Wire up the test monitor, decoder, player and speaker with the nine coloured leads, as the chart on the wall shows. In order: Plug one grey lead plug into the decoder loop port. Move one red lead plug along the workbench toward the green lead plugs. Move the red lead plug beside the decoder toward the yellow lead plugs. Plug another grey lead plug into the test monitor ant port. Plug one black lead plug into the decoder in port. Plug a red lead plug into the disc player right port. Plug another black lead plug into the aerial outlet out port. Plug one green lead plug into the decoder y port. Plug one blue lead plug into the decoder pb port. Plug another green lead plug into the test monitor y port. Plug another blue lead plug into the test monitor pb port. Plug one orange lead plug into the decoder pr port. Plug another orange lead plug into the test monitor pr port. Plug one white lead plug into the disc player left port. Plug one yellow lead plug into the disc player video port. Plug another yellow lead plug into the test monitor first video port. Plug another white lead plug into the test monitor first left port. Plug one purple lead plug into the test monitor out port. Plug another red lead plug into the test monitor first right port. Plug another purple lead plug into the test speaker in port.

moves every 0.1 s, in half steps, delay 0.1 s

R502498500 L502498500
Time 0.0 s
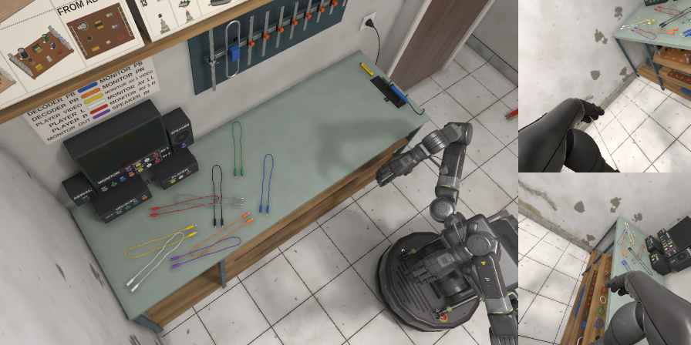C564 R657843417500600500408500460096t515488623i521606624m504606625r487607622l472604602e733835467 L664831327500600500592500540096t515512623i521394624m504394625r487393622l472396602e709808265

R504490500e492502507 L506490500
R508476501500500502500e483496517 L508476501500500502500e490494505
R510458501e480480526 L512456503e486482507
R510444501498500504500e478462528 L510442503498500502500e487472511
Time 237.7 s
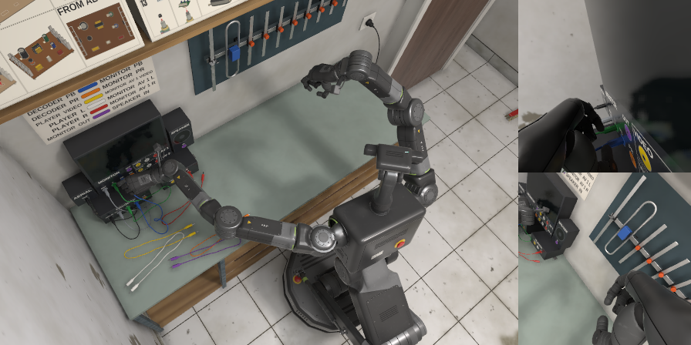C564 R567769462500600500417500556008t518531606i518564608m507543574r490540566l478539560e647771446 L394859414440578518572543555012t517472606i517434608m507457574r490460566l479461560e495827361

L590466441504522494500t500507500i500494500
L611472452505538490500t499510501i499489500
L628480464507554487500t498513507i498484507
L640484474507564483500t498515513i498483515
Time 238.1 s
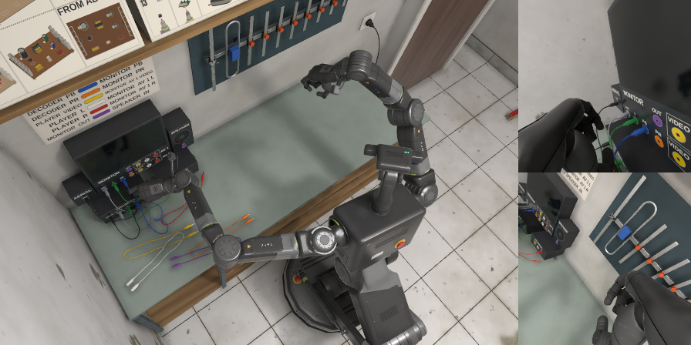C564 R566769462500600500417500556008t518531606i518564608m507543574r490540566l478539560e647771446 L410853404446580527580539546021t517478606i517428608m507457574r490460566l479461560e496826333

L643490479505570482500t499513515i499491514
L643492483503572480500i500498507e558542391
L643500483501572480500i500499502e557544410
L643510485498572478500e555540424
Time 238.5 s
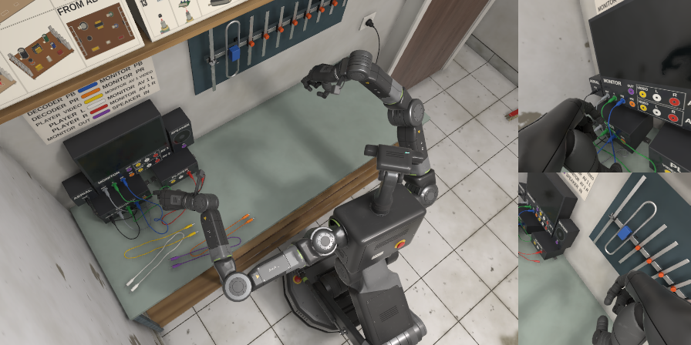C564 R567769462500600500417500556008t518531606i518564608m507543574r490540566l478539560e647771446 L438851400472583547596528508045t515494622i515413623m507457574r490460566l479461560e505834307

L643524485497570480500t500501500e553536436
L639534486495570480500e548530446
L633550486495568482500e545526455
L627562487493564482500e539520463
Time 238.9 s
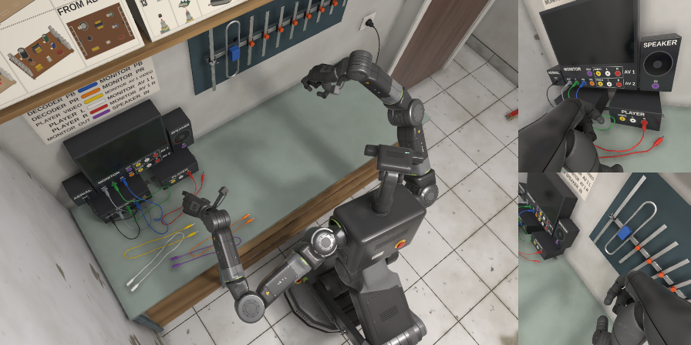C564 R567769462500600500417500556008t518531606i518564608m507543574r490540566l478539560e647771446 L467856398506586551592516463046t515495623i515411624m507457574r490460566l479461560e516841294

L619576487491560485500e534516471
L607584488491554487500e526512478
L589590489493544490500e521506484
L568592493493534492500e509504491
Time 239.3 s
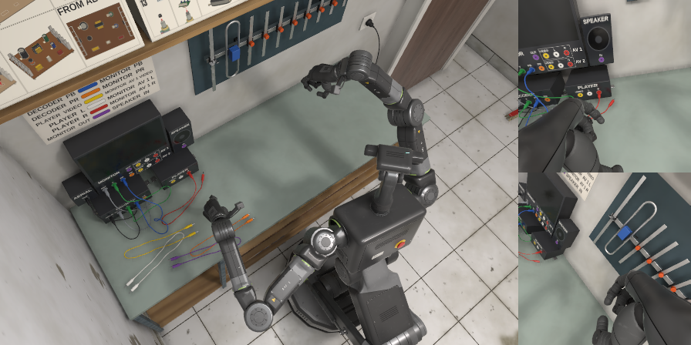C564 R567768462500600500417500556008t518531606i518564608m507543574r490540566l478539560e647771446 L490870395532587538571505430047t515496623i515411624m507457574r490460566l479461560e522844288

L544580495496522496500e504502496
L524564496498512498500e500502500
L512542497e500500500
L506522498e498500500
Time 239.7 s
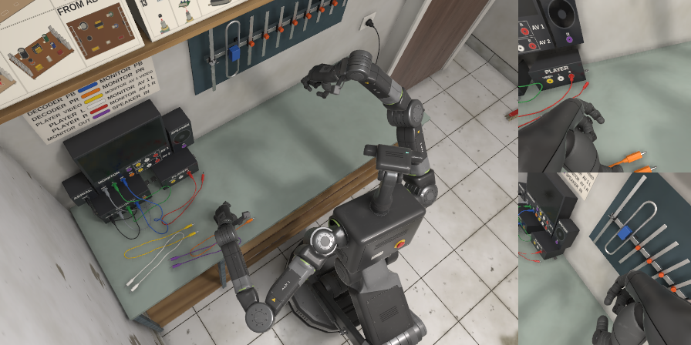C564 R566769462500600500417500556008t518531606i518564608m507543574r490540566l478539560e646772446 L500886393540587529558500419047t515496623i515411624m507457574r490460566l479461560e524845287

Le502502502
L502498500500500500500
hold
L504498504
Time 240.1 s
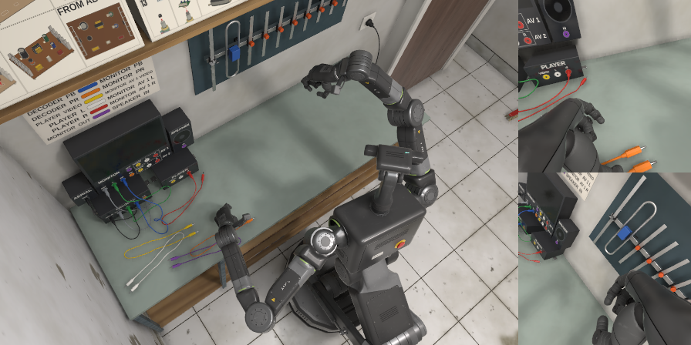C564 R567769462500600500417500556008t518531606i518564608m507543574r490540566l478539560e646771446 L501889393541587529558500418047t515496623i515411624m507457574r490460566l479461560e524845287

L515502517508500505500
L528506530515500511500
L535512534519502515500
L532516530517502513500e504508500
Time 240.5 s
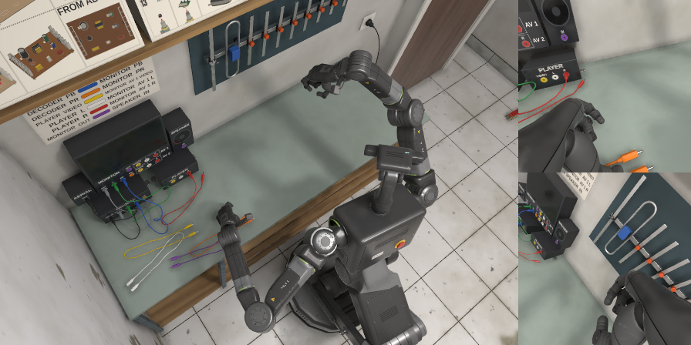C564 R566769462500600500417500556008t518531606i518564608m507543574r490540566l478539560e646771446 L503890396538586533558505418047t515496623i515411624m507457574r490460566l479461560e524845287

L523520516511500507500e504508498
L514520503e506506496
L515516487e515506489
L518506477t499500500
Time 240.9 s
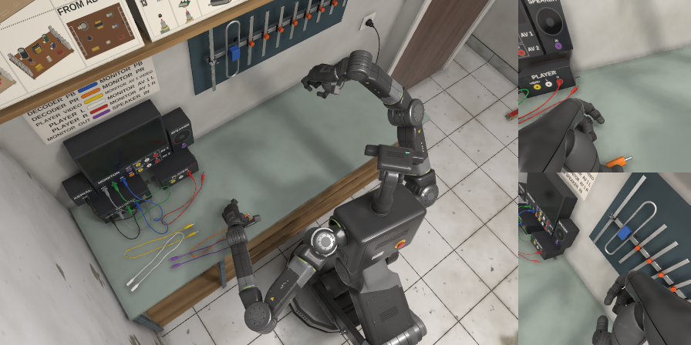C564 R567769462500600500417500556008t518531606i518564608m507543574r490540566l478539560e647771446 L507894400533586539557515419047t515496623i515411624m507457574r490460566l479461560e525846286

L522498470t500501500
L520496472t500499498i500502495
L515500483t500495492i500508487
L506502494496500498500t501488484i501511485
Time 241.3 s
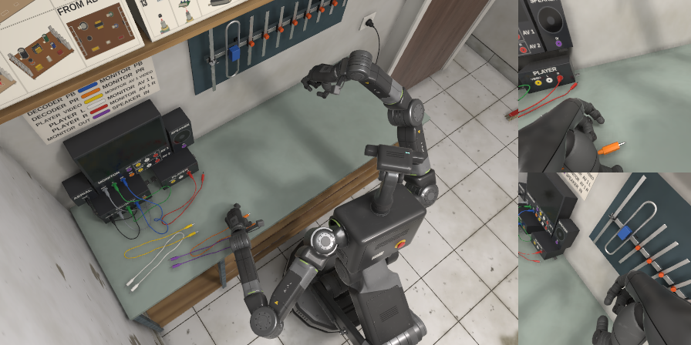C564 R567769462500600500417500556008t518531606i518564608m507543574r490540566l478539560e647771446 L511895396533586539557515419046t515496623i515412623m507457574r490460566l479461560e530847283

L502504500494500496500t501488486i501511489
L500504502494500494500t501489491i501510496
L500504502496500496500t501491497i501509499
L500504500496500496500t501489499i501507500
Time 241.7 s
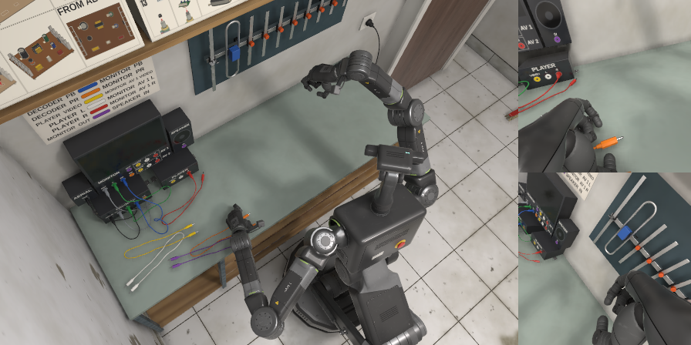C564 R567769462500600500417500556008t518531606i518564608m507543574r490540566l478539560e646771446 L511896395535586537557511419025t516482607i516427608m507457574r490460566l479461560e530846283

L502504500494500496500i501505500
L502504502494500496500t501494500i501505500
L502504502494500496500t500505499r500500499
L502504500496500496500t500502499i501506498m500500498r500500498l500499498
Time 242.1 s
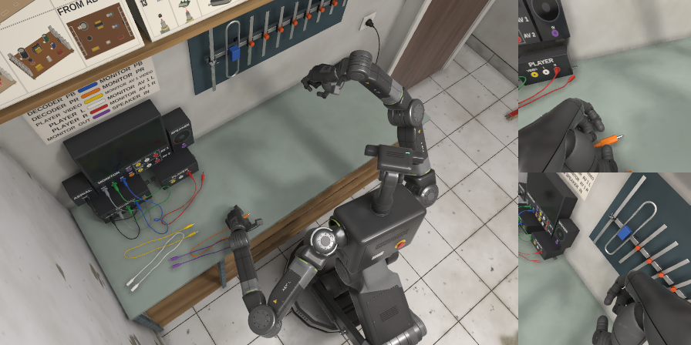C564 R567769462500600500417500556008t518531606i518564608m507543574r490540566l478539560e646771446 L511897395538586533557506418010t517471606i518435608m507457574r490460566l479461560e527845285

L502504500496500496500t500500501i500501500m499500500r500501500l501500500
L500504502494500496500t500497500i499499500m500500501r500500501l500500501
L500504502494500496500t500499500i499498501
L500504502496500496500t500498500e492504507
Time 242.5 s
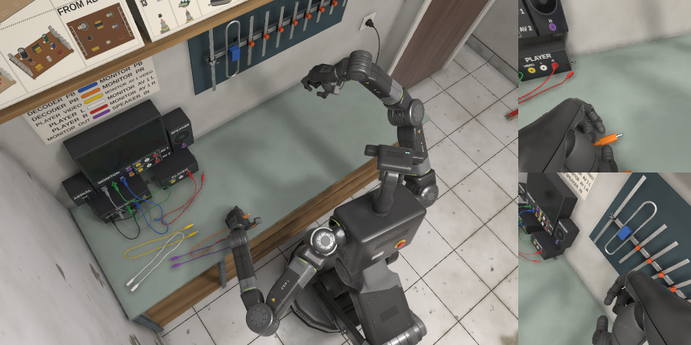C564 R567769462500600500417500556008t518531606i518564608m507543574r490540566l478539560e647771446 L511899395540586531557502418010t517472607i518438607m506457574r490460566l479461559e525844286

L502506500498500498500
L502508500
L502508500
L504506500
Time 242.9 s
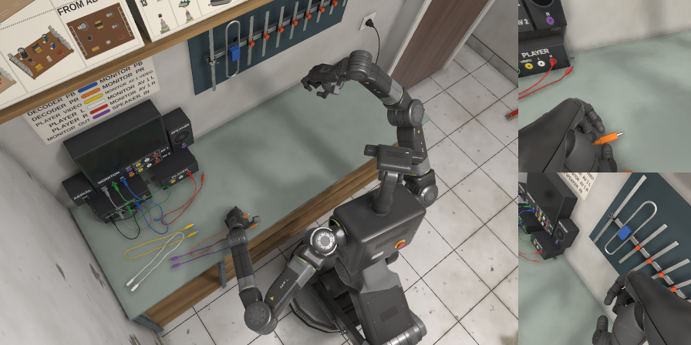C564 R567769462500600500417500556008t518531606i518564608m507543574r490540566l478539560e646771446 L511901395541587529557500418009t517470607i518437608m507457574r490460566l478461560e524844287

L502504500
hold
hold
hold
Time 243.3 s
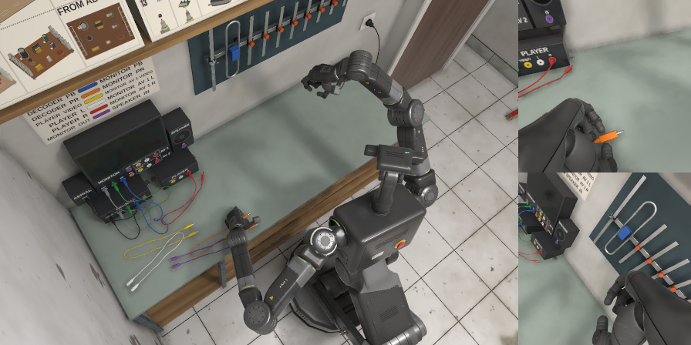C564 R567769462500600500417500556008t518531606i518564608m507543574r490540566l478539560e646771446 L511901395541587529557500418008t518470606i518437608m507457574r490460566l478461560e524844287

Lt500495500i501505500
hold
Li501505500
Li500505500
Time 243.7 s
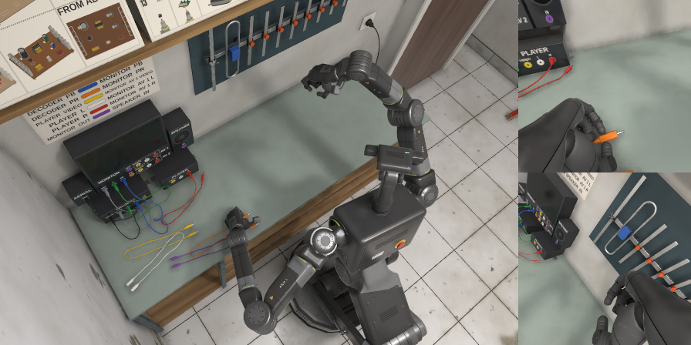C564 R567769462500600500417500556008t518531606i518564608m507543574r490540566l478539560e646771446 L511901395541587529557500418003t518467606i518440608m507457574r490460566l478461560e524844287

Lt500502499i500501499
Lt500498498i501504498m500500498r500500498l501500498
Lt500494496i501506496m500500497r500500497l501500497
Lt500494498m500500497
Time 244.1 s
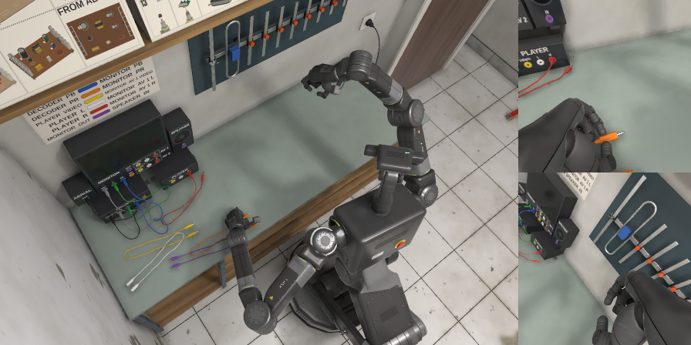C564 R567769462500600500417500556008t518531606i518564608m507543574r490540566l478539560e646771446 L511902395541587529557500418001t518466606i519443607m507457573r490460565l479461559e524844287

L502496498t500497499i500504499m500500497r500500497l501500497
L502490498m500500497r500500497
L500482496m500500497l500500498
L496472496m500500497r500500497l500500498
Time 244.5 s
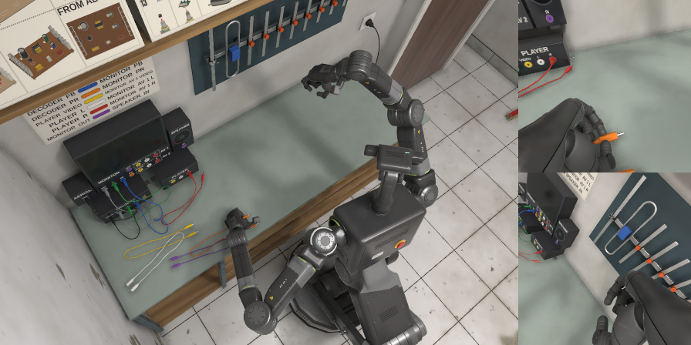C564 R567769462500600500417500556008t518531606i518564608m507543574r490540566l478539560e646771446 L511901395541587529557500418001t518466606i519444608m507457570r491460562l479461556e524844287

L494464494
L491458493m500500497r500500497l500499498
L491458493e508506497
L494464494e508510497
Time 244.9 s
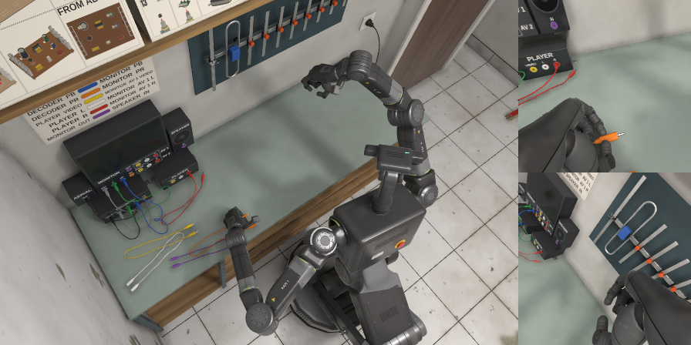C564 R567769462500600500417500556008t518531606i518564608m507543574r490540566l478539560e646771446 L509895394541587529557500418000t518466606i519444608m507457567r491460559l479461554e526844285

L498476496m500499498r499499499l500499499e504504500
L500486498
hold
Lr500498499
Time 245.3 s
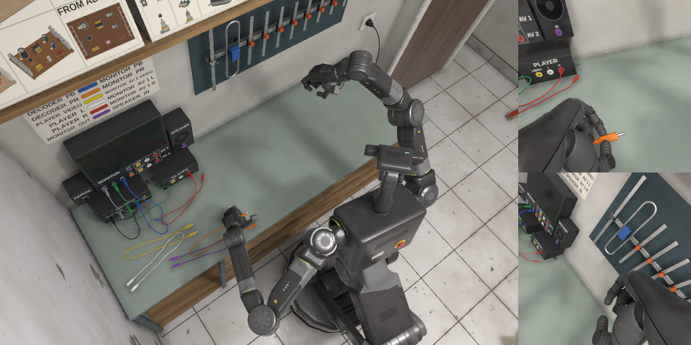C564 R567769462500600500417500556008t518531606i518564608m507543574r490540566l478539560e646771446 L508890393541587529557500418001t518466606i519444608m507456564r490459558l479459552e527844285

hold
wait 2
L500500502
hold
hold
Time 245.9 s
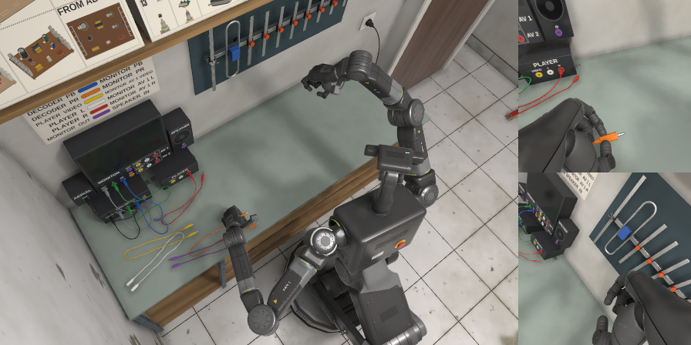C564 R567769462500600500417500556008t518531606i518564608m507543574r490540566l478539560e646771446 L508891393541587529557500418001t518466606i519444608m507456564r490457557l478459552e526844285

hold
hold
hold
hold
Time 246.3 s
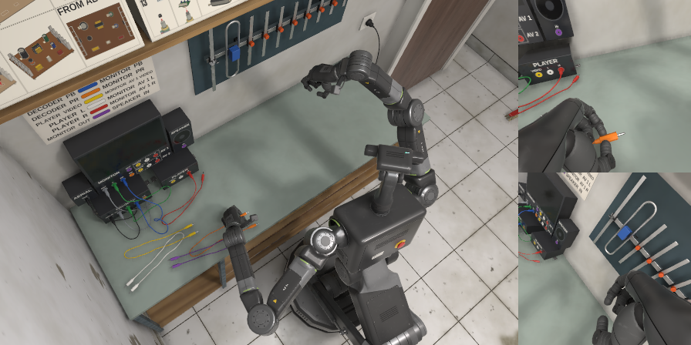C564 R567769462500600500417500556008t518531606i518564608m507543574r490540566l478539560e646771446 L508891393541587529557500418001t518466606i519444608m507456564r490457557l478459552e526844285

hold
hold
L509478507500498500500
L517454517500494500500
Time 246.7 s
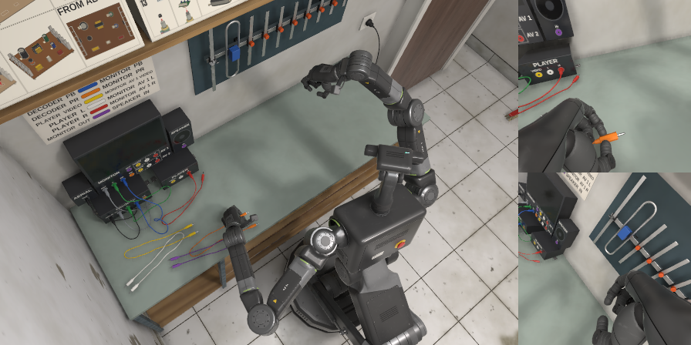C564 R567769462500600500417500556008t518531606i518564608m507543574r490540566l478539560e646771446 L508891393541587529557500418001t518466606i519444608m507456564r490457557l478459552e526844285

L526422528500490500500e487498511
L533404536500486500500e475498518
L539388541500482500500e462494531
L541384541500482500500t500496498i501505497l500499499e451482542
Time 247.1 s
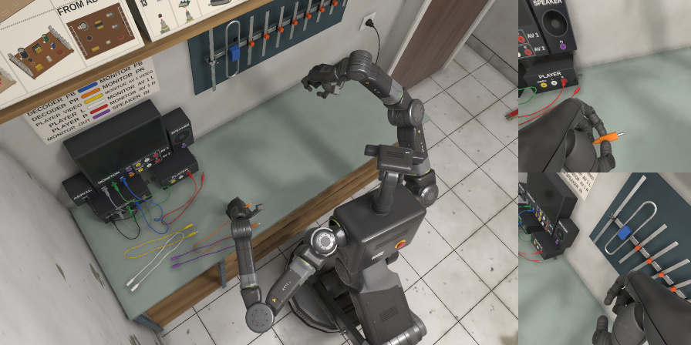C564 R567769462500600500417500556008t518531606i518564608m507543574r490540566l478539560e647771446 L513876399539587532563500423001t518466606i519444608m507456564r490457557l478459552e524844287

L541382541500482500500t500495498i501506497e442478554
L541382541500482500500t500494497i501507496m500499499r500499499e435470567
L543380543500482500500t501493497i502508496e428460584
L539382541500482500500t501492496i502508495
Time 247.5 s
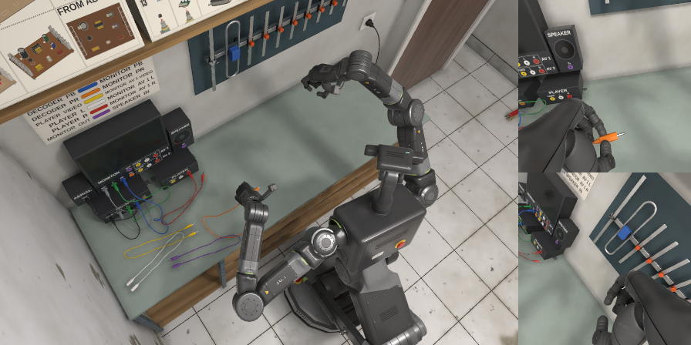C564 R566769462500600500417500556008t518531606i518564608m507543574r490540566l478539560e646771446 L520853407534587536573500431001t517465606i519444607m507455563r490457556l478458551e513839297

L519390539502474502500
L491406535504466504500t501490496i501509495
L447454518507458508500
L410506499507456512500t501492497i501508496
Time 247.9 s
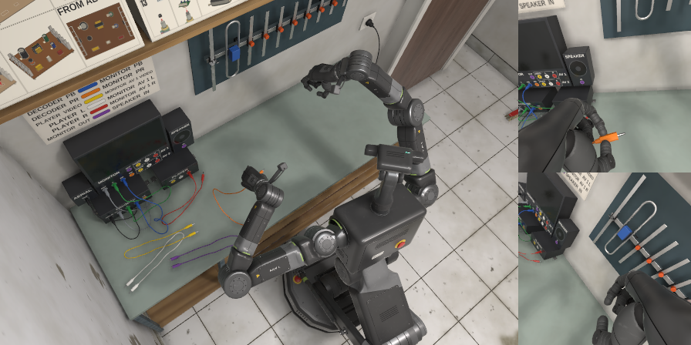C564 R567769462500600500417500556008t518531606i518564608m507543574r490540566l478539560e647771446 L521833415525587543584502446001t517465606i519444608m507455563r490457556l478458551e502828314

L390542480505458512500t501491496i501509495
L388554474505462514500
L390558472503464514500
L390558472503464514500e521522462
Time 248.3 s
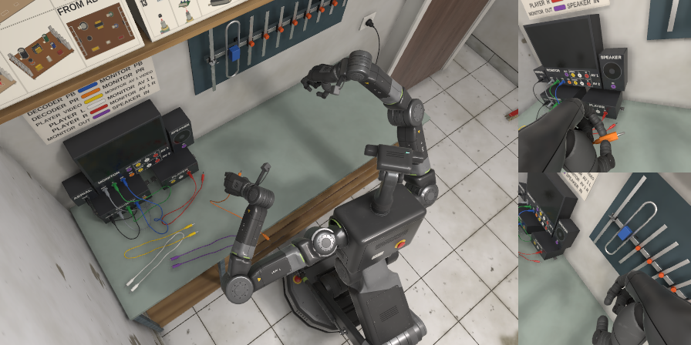C564 R566769461500600500417500556008t518531606i518564608m507543574r490540566l478539560e646771446 L499841412505586551595511471001t517465606i519444608m507455563r490457556l478458551e504831310

L390558472501464514500e516516473
L390560472501464514500e511510481
L390558472501464514500e505502490
L390556472501464514500
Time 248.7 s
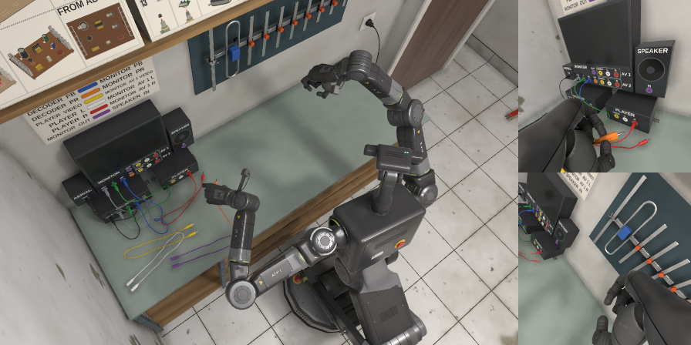C564 R566769462500600500417500556008t518531606i518564608m507543574r490540566l478539560e646771446 L474854407484585550598520498001t517465606i519444608m507455563r490457556l478458551e507834304

L390556474499466514500
L390558478497466514500
L388558478497464514500
L388558480497464514500
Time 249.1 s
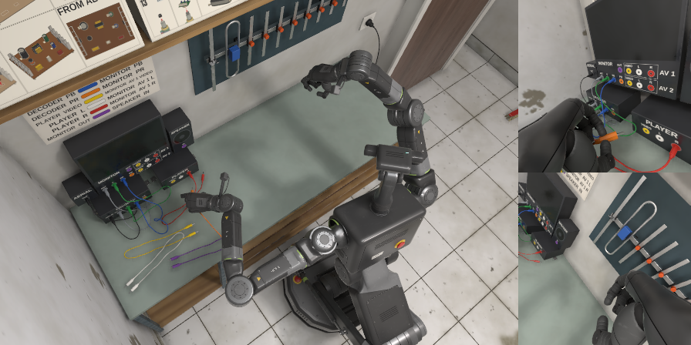C564 R567769462500600500417500556008t518531606i518564608m507543574r490540566l478539560e646771446 L454863403468583545595527517001t517465606i519444608m507455563r490457556l478458551e506833306

L388558480495464514500
L393560484495466512500
L399562489495468512500
L407562495495472510500e468494585
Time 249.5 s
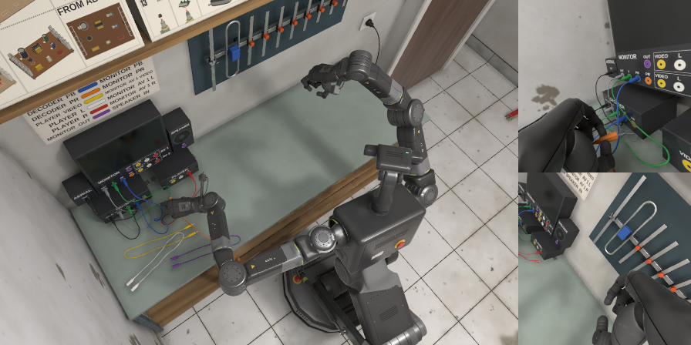C564 R566769462500600500417500556008t518531606i518564608m507543574r490540566l478539560e646771446 L432875399452581533586535538001t517465606i519444608m507455563r490457556l478458551e501832316

L424556500495478508500e476496580
L438544505496482506500
L452546508496486504500
L459544515496490504500
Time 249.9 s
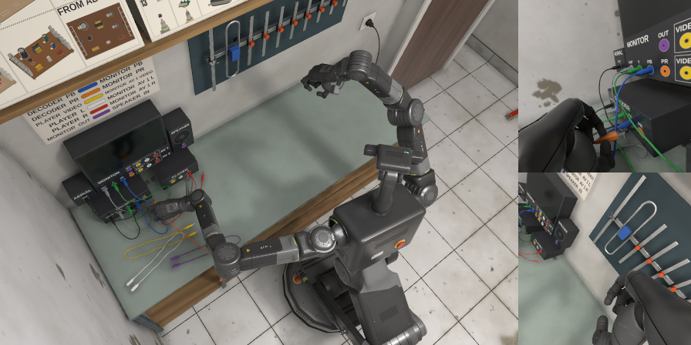C564 R567769462500600500417500556008t518531606i518564608m507543574r490540566l478539560e647771446 L417885399444579524577540549001t517465606i519444608m507455563r490457556l478458551e496831331

L467540518496494502500
L473534520498496502500
L487518513
L496506504t502492496i502508496
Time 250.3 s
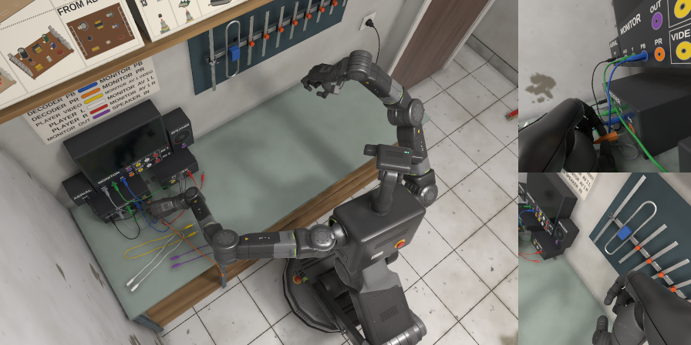C564 R566769462500600500417500556008t518531606i518564608m507543574r490540566l478539560e647771446 L410893403441578520574543552001t517465606i519444608m507455563r490457556l478458551e494834343

Lt501495498i501506498
Lt501496498i501505498
hold
Lt500495498m500501501
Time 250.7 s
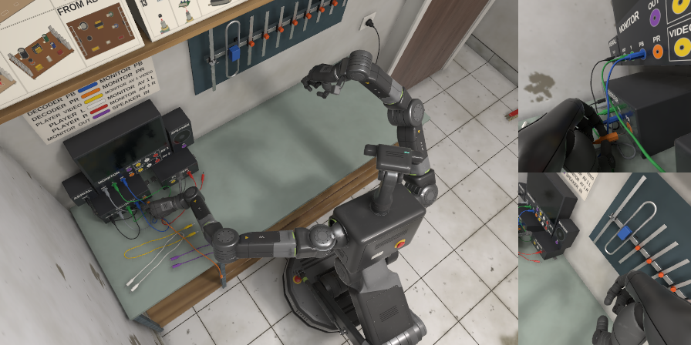C564 R567769462500600500417500556008t518531606i518564608m507543574r490540566l478539560e647771446 L410894403441578520574543552001t518466606i519444608m507455563r490457556l478458551e494835345

hold
hold
hold
hold
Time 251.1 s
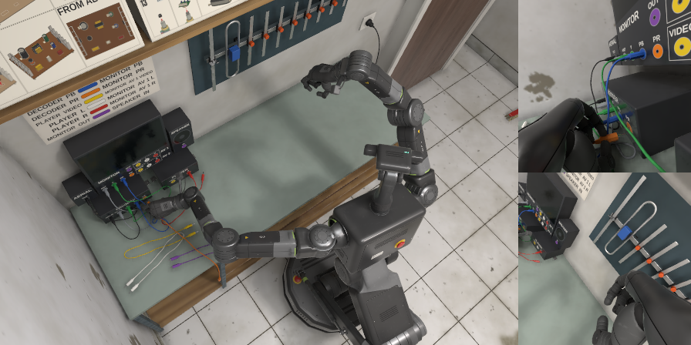C564 R567769462500600500417500556008t518531606i518564608m507543574r490540566l478539560e647771446 L410894403441578520574543552001t517466607i519444608m507456563r490457556l478458551e494835345

hold
hold
hold
hold
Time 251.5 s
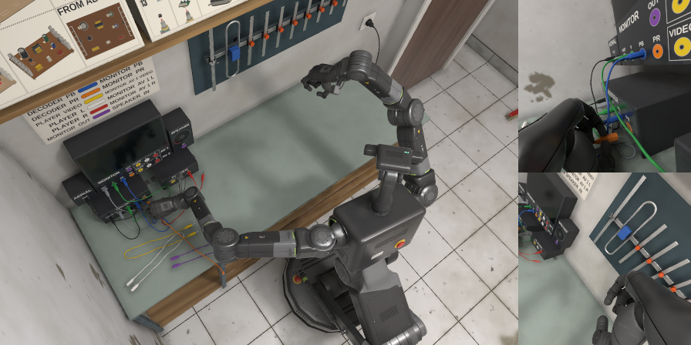C564 R566769462500600500417500556008t518531606i518564608m507543574r490540566l478539560e647771446 L410894403441578520574543552001t517466607i519444608m507456564r490457556l478458551e494835345

hold
hold
hold
hold
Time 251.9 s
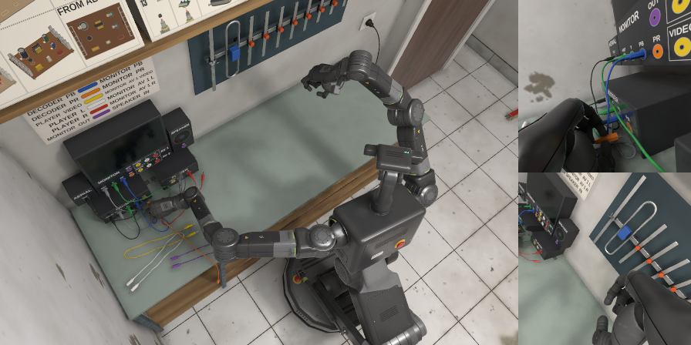C564 R566769462500600500417500556008t518531606i518564608m507543574r490540566l478539560e647771446 L410894403441578520574543552001t517466607i519444608m507456564r490457556l478458551e494835345

hold
hold
hold
hold
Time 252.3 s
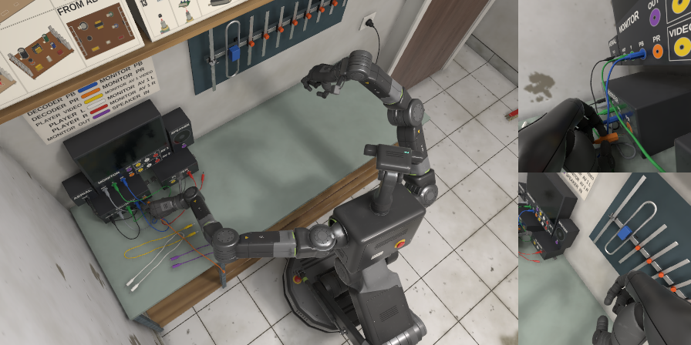C564 R567769462500600500417500556008t518531606i518564608m507543574r490540566l478539560e647771446 L410894403441578520574543552001t517466607i519444608m507456564r490457556l478458551e494835345

hold
hold
hold
hold
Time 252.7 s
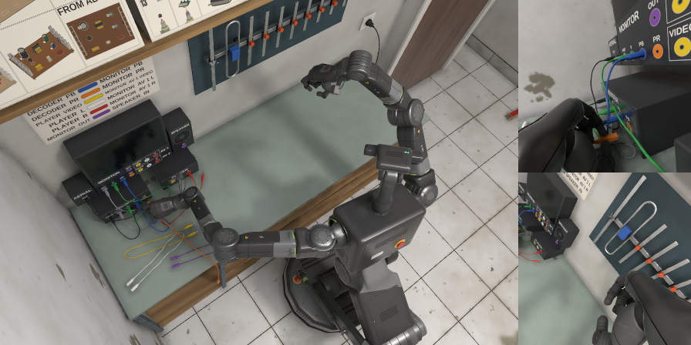C564 R567769462500600500417500556008t518531606i518564608m507543574r490540566l478539560e647771446 L410894403441578520574543552001t517466607i519444608m507456564r490457556l478458551e494835345

hold
hold
hold
hold
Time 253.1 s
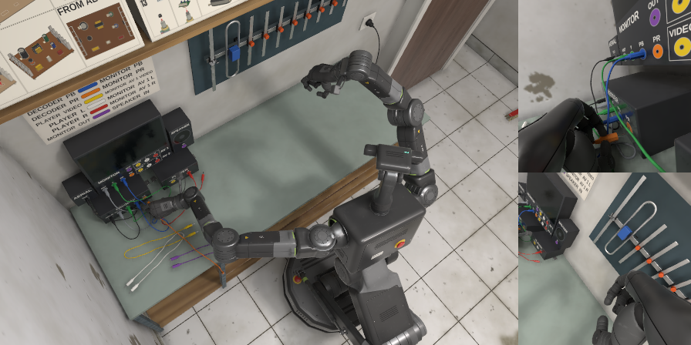C564 R567769462500600500417500556008t518531606i518564608m507543574r490540566l478539560e647771446 L410894403441578520574543552001t517466607i519444608m507456564r490457556l478458551e494835345

hold
hold
hold
hold
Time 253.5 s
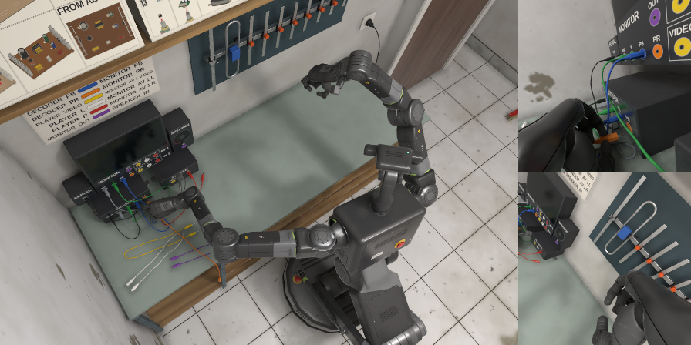C564 R567769462500600500417500556008t518531606i518564608m507543574r490540566l478539560e647771446 L410894403441578520574543552001t517466607i519444608m507456564r490457556l478458551e494835345

hold
hold
hold
hold
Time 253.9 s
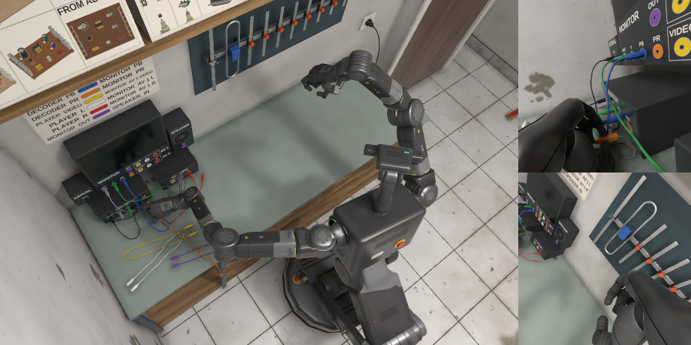C564 R567769462500600500417500556008t518531606i518564608m507543574r490540566l478539560e647771446 L410894403441578520574543552001t517466607i519444608m507456564r490457556l478458551e494835345

hold
hold
hold
hold
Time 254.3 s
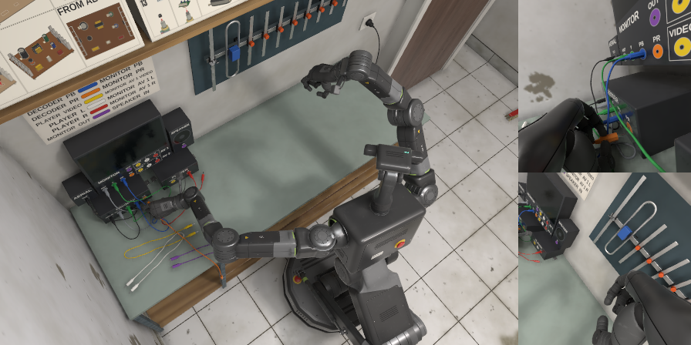C564 R567769462500600500417500556008t518531606i518564608m507543574r490540566l478539560e647771446 L410894403441578520574543552001t517466607i519444608m507456564r490457556l478458551e494835345

hold
hold
hold
hold
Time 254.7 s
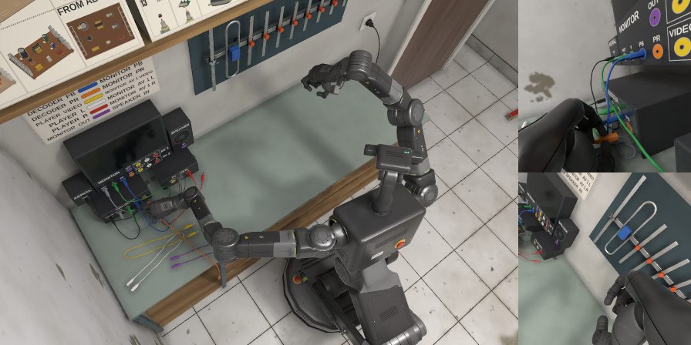C564 R567769462500600500417500556008t518531606i518564608m507543574r490540566l478539560e647771446 L410894403441578520574543552001t517466607i519444608m507456564r490457556l478458551e494835345

hold
hold
hold
hold
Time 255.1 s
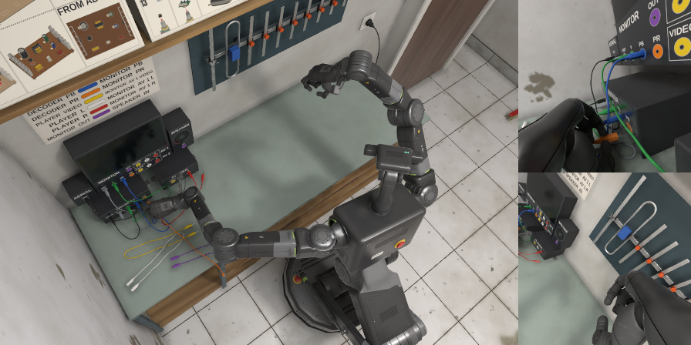C564 R567769462500600500417500556008t518531606i518564608m507543574r490540566l478539560e647771446 L410894403441578520574543552001t517466607i519444608m507456564r490457556l478458551e494835345

hold
hold
hold
hold
